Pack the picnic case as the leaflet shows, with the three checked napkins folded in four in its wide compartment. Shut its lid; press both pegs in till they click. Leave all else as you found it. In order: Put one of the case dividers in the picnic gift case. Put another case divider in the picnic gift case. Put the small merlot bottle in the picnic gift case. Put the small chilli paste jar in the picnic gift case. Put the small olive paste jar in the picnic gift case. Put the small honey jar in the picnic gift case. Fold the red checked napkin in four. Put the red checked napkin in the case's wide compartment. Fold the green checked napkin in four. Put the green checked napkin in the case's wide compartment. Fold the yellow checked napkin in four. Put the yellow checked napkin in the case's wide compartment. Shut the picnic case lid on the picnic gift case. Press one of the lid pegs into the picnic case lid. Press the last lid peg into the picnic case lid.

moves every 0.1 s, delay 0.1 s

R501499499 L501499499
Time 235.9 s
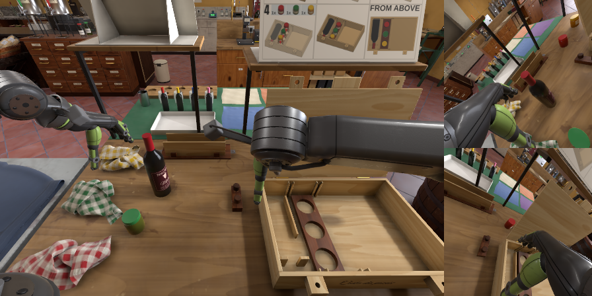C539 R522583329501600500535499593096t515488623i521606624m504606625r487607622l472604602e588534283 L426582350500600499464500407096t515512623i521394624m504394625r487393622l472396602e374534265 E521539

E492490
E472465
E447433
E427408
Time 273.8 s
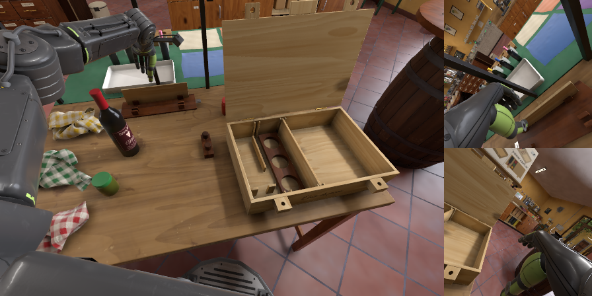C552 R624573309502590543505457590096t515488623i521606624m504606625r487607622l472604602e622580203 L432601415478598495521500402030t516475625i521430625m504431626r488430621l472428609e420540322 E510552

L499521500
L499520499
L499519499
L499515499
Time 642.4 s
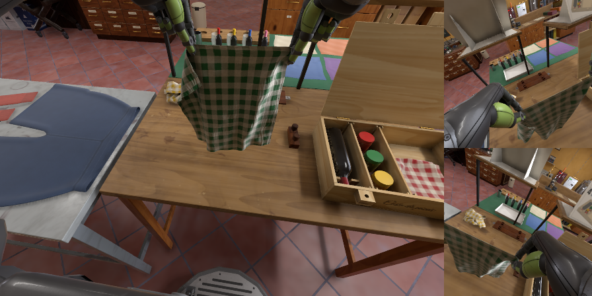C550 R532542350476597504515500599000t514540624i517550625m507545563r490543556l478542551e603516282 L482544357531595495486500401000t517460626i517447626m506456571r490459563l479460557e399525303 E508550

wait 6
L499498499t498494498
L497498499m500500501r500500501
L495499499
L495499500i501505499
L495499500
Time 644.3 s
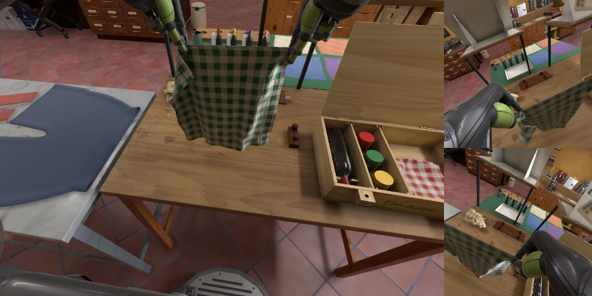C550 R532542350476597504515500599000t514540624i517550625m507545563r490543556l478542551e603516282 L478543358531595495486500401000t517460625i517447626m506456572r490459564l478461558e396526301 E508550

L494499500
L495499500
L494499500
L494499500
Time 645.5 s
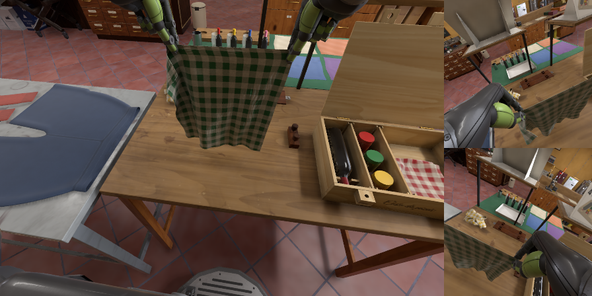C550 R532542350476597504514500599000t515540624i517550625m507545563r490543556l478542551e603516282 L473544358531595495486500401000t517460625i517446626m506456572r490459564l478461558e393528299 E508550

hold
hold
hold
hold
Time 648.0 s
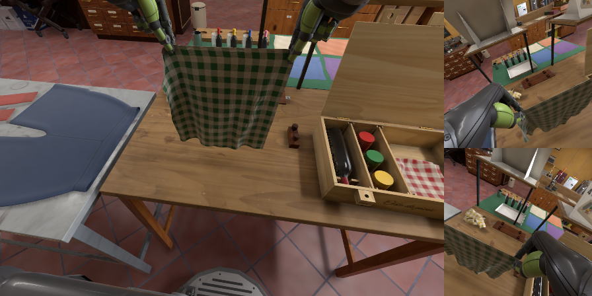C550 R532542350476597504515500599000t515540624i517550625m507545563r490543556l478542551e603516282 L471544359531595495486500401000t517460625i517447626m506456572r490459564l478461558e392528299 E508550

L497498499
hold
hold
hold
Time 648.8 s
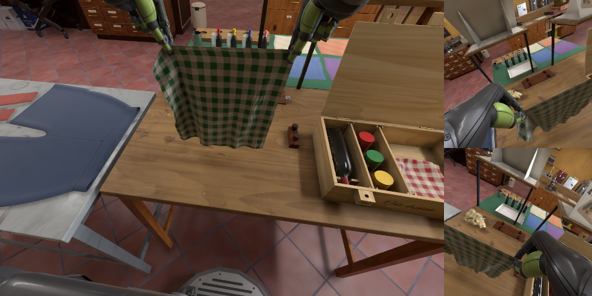C550 R532542350476597504515500599000t515540624i517550625m507545563r490543556l478542551e603516282 L470544359531595495486500401000t517460625i517447626m506456572r490459564l478461558e392529298 E508550

L494498500
L494499500
L494499500
hold
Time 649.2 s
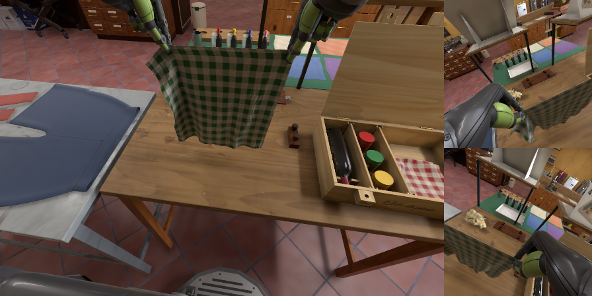C550 R532542350476597504514500599000t515540624i517550625m507545563r490543556l478542551e603516282 L468544359531595495486500401000t517460625i517447626m506456572r490459564l478461558e391529298 E508550

hold
R501499499500500500500 L501499499
hold
hold
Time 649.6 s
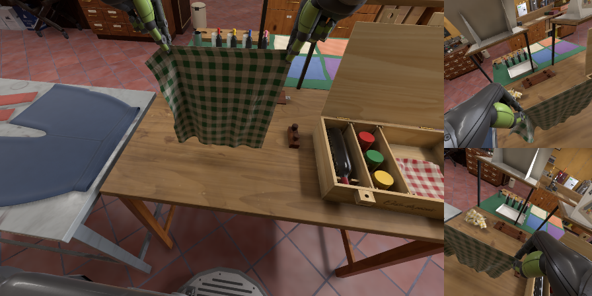C550 R531542350476597504514500599000t515540624i517550625m507545563r490543556l478542551e602516282 L469544359531595495486500401000t517460625i517447626m506456572r490459564l478461558e391529298 E508550

hold
hold
hold
hold
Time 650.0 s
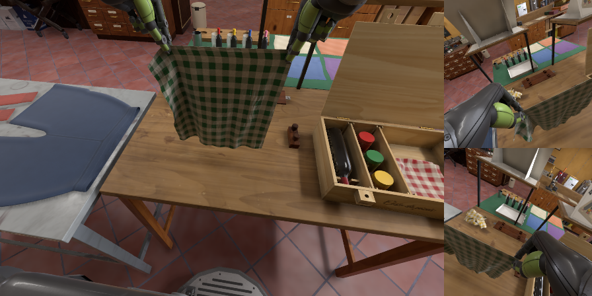C550 R531542350476597504514500599000t515540624i517550625m507545563r490543556l478542551e602516282 L469544359531595495486500401000t517460625i517447626m506456572r490459564l478461558e391529298 E508550

hold
hold
hold
hold
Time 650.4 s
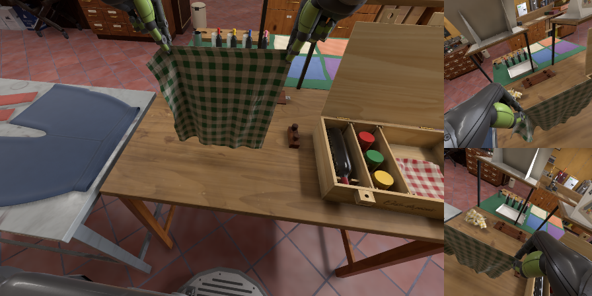C550 R531542350476597504514500599000t515540624i517550625m507545563r490543556l478542551e602516282 L469544359531595495486500401000t517460625i517447626m506456572r490459564l478461558e391529298 E508550

hold
hold
hold
hold
hold
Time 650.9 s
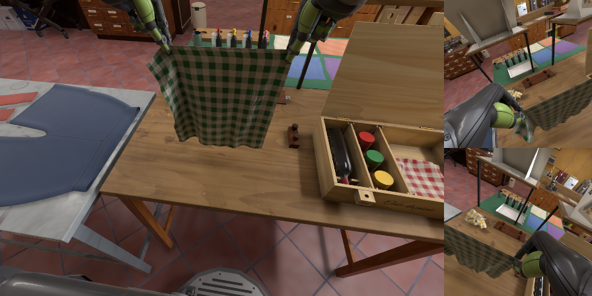C550 R531542350476597504514500599000t515540624i517550625m507545563r490543556l478542551e602516282 L469544359531595495486500401000t517460625i517447626m506456572r490459564l478461558e391529298 E508550

hold
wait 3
L497498500
L496498500
L495499500
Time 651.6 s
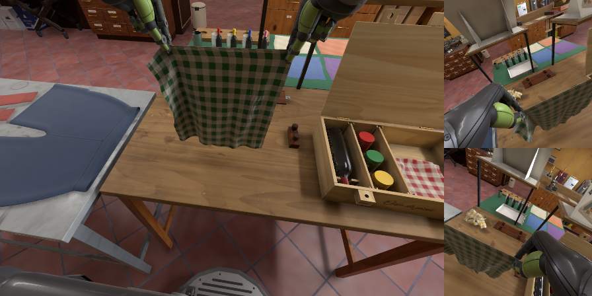C550 R531542350476597504514500599000t515540624i517550625m507545563r490543556l478542551e602516282 L469544359531595495486500401000t517460625i517447626m506456572r490459564l478461558e391529298 E508550

L495499500
L495499500
L494499500
L494499500
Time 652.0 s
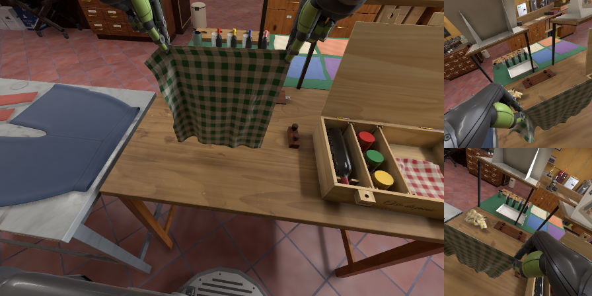C550 R531542350476597504514500599000t515540624i517550625m507545563r490543556l478542551e602516282 L468544359531595495486500401000t517460625i517447626m506456572r490459564l478461558e391529298 E508550

L493498500
L493498500
L493499501
L492499501
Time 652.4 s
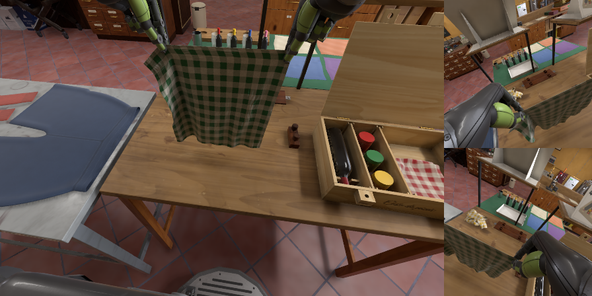C550 R531542350476597504514500599000t516540625i517550625m507545563r490543556l478542551e602516282 L467543359531595495486500401000t517460625i517447626m506456572r490459564l478461558e390530297 E508550

L492499501
R501499499500500500500 L501499499500500500500
hold
hold
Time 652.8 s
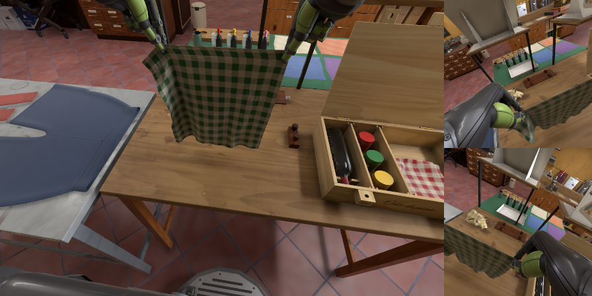C550 R530542350475597504514500599000t519540625i517550625m507545563r490543556l478542551e602516283 L466544359531595495485500401000t517460625i517447626m506456572r490459564l478461558e390530297 E508550

hold
hold
hold
hold
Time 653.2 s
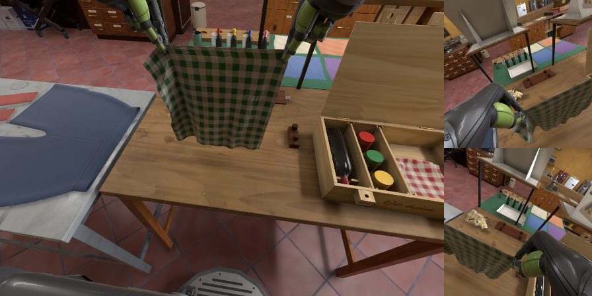C550 R530542350475597504514500599000t519540625i517550625m507545563r490543556l478542551e602516283 L467544359531595495485500401000t517460625i517447626m506456572r490459564l478461558e390530297 E508550

hold
hold
hold
hold
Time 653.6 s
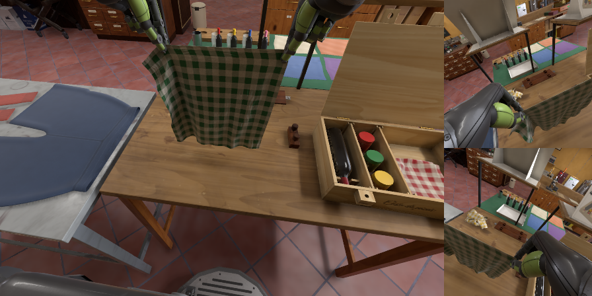C550 R530542350475597504514500599000t519540625i517550625m507545563r490543556l478542551e602516283 L467544359531595495485500401000t517460625i517447626m506456572r490459564l478461558e390530297 E508550

hold
hold
hold
hold
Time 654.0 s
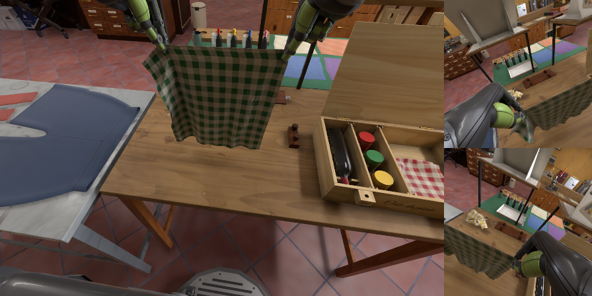C550 R530542350475597504514500599000t519540625i517550625m507545563r490543556l478542551e602516283 L467543359531595495485500401000t517460625i517447626m506456572r490459564l478461558e390530297 E508550

hold
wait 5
L498499499500499501500
L496499500
L495499500
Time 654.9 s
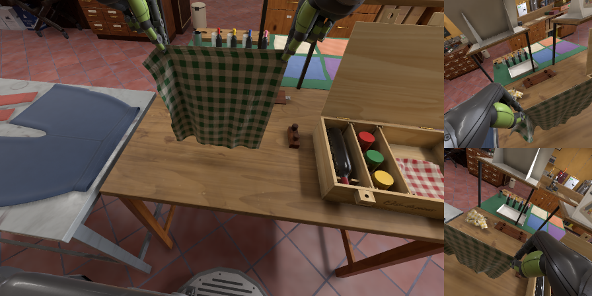C550 R530542350475597504514500599000t519540625i517550625m507545563r490543556l478542551e602516283 L466543359531595495486500401000t517460625i517447626m506456572r490459564l478461558e390530297 E508550

L495499500
L494499500
L494499500
L493499500
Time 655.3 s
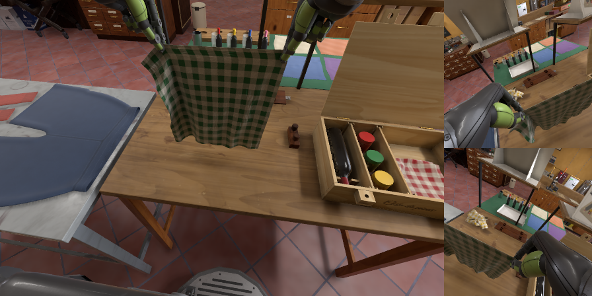C550 R530542350475597504514500599000t520540625i517550625m507545563r490543556l478542551e602516283 L465543359531595495486500401000t517460625i517447626m506456572r490459564l478461558e390530297 E508550

L493499500
L492499500
L492499501
L492499501
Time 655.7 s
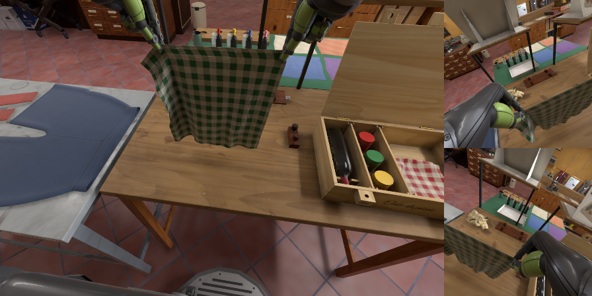C550 R529542350475597504514500599000t520540625i517550625m507545563r490543556l478542551e602516283 L464543359531595495486500401000t517460625i517447626m506456572r490459564l478461558e389530296 E508550

L492499501
L492499501
hold
hold
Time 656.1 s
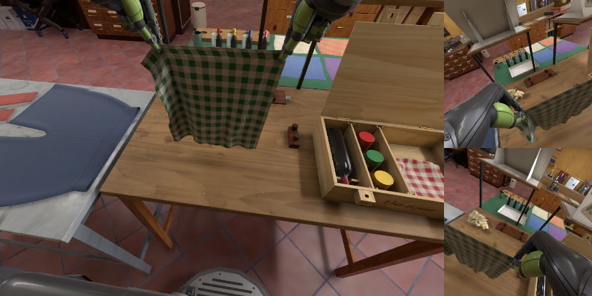C550 R529542350475597504513500599000t520540625i517550625m507545563r490543556l478542551e601516283 L464544360531595495485499401000t517460625i518447626m506456572r490459564l478461558e389531296 E508550

R507499499
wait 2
Ri503483492 L495499500t499491497i500509497
R508499499t497519493i503483493 L498499500500499502500t499486495i501515494m500500498r500500498l501500498
R509499499 L501499500501499504500t500480493i502520492m500500497r500500497
R509499499t497519493i502484493 L503498499501499505500m500500497l501499498
R507499499t497521492i503483492 L507498498501499505500i503519492m500500497r500500497l500500498
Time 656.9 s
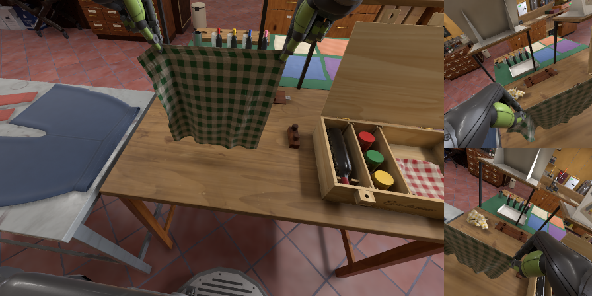C550 R530542350475597504514500599000t520539625i518549625m507545563r490543556l478542551e602516283 L464544360529596495486500401000t520460625i517448626m506456570r490459562l479460557e390530297 E508550

R506499499500500499500 L508499498501499504500m500500497l500500498
R505499499 L509499498501500504500m500500497r499500497l500500498
R504498499t497520493 L509498498501500504500m500500497l500499498
R504498499 L509498498501500504500m500500497r500499498l500499498
